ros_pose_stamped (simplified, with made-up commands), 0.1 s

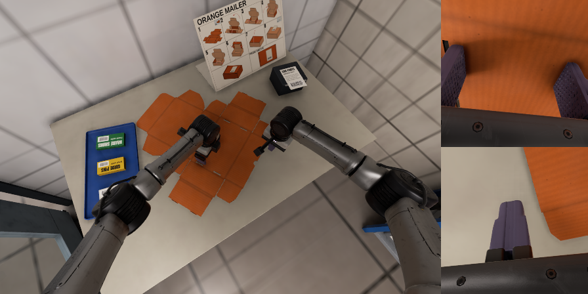R 527 -241 54, 0 0 -100, 70 71 0, 0. L 551 7 15, 0 0 -100, 81 -59 0, 94. Base. Head -6 66. Camera 220 -6 777, 41 -4 -91, -11 -99 0
right_pose: {position: {x: 0.5267, y: -0.2406, z: 0.0540}, orientation: {x: -0.381, y: -0.925, z: -0.001, w: 0.001}}
right_gripper: {position: 0.0000}
left_pose: {position: {x: 0.5506, y: 0.0073, z: 0.0149}, orientation: {x: -0.891, y: -0.454, z: 0.000, w: 0.000}}
left_gripper: {position: 0.0940}
base: {forward: 0.0000, left: 0.0000, turn_left: 0.000}
head: {pan: -0.107, tilt: 1.150}

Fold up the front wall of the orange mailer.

right_pose: {position: {x: 0.5128, y: -0.2291, z: 0.0200}, orientation: {x: -0.340, y: -0.940, z: -0.001, w: 0.001}}
left_pose: {position: {x: 0.5488, y: 0.0085, z: 0.0102}, orientation: {x: -0.891, y: -0.454, z: 0.000, w: 0.001}}
base: {forward: 0.0001, left: 0.0000, turn_left: 0.000}
